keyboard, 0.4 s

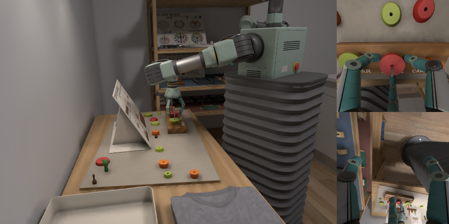R 476 169 1541, 0 100 0, -20 0 -98, 142, tips 0 -82 147, 71 41 147, -71 41 147. L 16 422 1321, 0 100 0, -54 0 84, 62, tips 0 38 146, 35 -20 147, -34 -20 146. Base. Camera 1306, -1 30 95, 100 3 0

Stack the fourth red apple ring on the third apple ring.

L> r5 z4
